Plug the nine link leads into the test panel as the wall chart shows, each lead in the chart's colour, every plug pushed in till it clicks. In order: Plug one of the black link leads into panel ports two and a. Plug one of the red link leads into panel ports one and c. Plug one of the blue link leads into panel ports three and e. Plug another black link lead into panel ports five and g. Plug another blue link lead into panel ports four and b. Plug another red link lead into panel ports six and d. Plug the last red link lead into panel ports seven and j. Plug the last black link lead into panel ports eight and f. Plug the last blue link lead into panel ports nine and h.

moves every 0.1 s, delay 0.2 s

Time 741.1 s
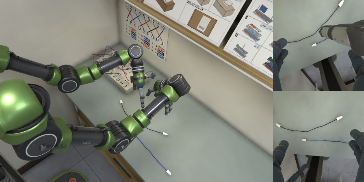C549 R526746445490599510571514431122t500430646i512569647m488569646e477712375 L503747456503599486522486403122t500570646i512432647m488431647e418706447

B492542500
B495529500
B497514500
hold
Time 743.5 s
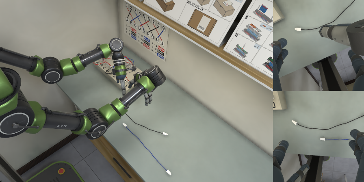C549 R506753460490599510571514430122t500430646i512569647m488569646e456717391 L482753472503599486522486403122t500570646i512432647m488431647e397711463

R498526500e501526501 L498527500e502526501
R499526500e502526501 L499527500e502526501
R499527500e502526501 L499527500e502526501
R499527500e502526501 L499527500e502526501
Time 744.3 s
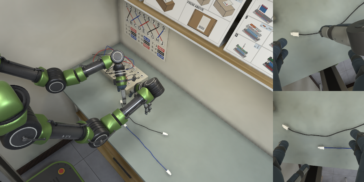C549 R506772461490599510571514430122t500430646i512569647m488569646e456736391 L482773472503599486522486403122t500570646i512432647m488431647e397729463

R498527500e502526501 L499527500e502526501
R498526500e501526501 L499526500e502525501
R498525500e501525501 L499525500e502525501
R499522500e502525502 L499522500e502524501
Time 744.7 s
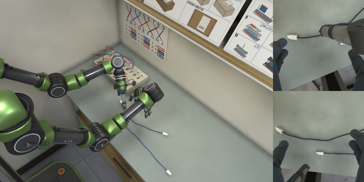C549 R506781460490599510571514430122t500430646i512569647m488569646e456745391 L482782472503599486522486403122t500570646i512432647m488431647e397739463

R499516500e503522502 L499516500e502522501
R499509500 L499509500
hold
hold
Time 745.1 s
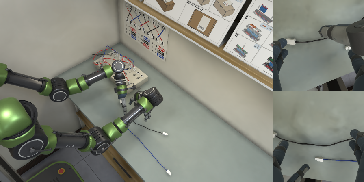C549 R505789460490599510571514430122t500430646i512569647m488569646e456753391 L482790472503599486522486403122t500570646i512432647m488431647e397747463

L498500499
hold
hold
hold
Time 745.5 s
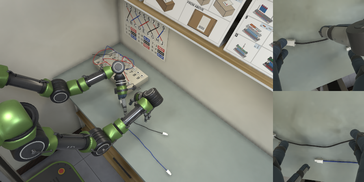C549 R505790461490599510571514431122t500430646i512569647m488569646e456755391 L482790472503599486522486403122t500570646i512432647m488431647e398749463

L498505493500503500500
L497510487500505500500
L497513487
L498511492
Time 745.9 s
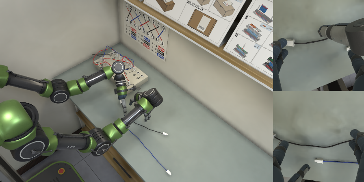C549 R505790461490599510571514430122t500430646i512569647m488569646e456755391 L482791471503599486521486403122t500570646i512432647m488431647e397749463

L498508497
L499506499
L499505500
L499504500
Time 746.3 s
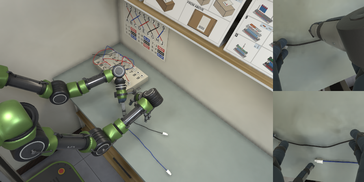C549 R505790460490599510571514430122t500430646i512569647m488569646e456755391 L482795469502599486518486403122t500570646i512432647m488431647e397750461

hold
hold
hold
hold
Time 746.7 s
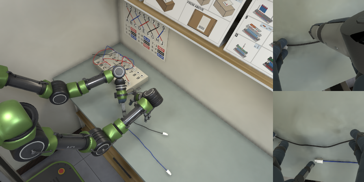C549 R505790460490599510571514430122t500430646i512569647m488569646e456755391 L482796469502599487518486403122t500570646i512432647m488431646e397750461

Lm500501500
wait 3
Lm500502501
hold
hold
L497500500
L497498501m500502501
L497499501
L498500501m500502501
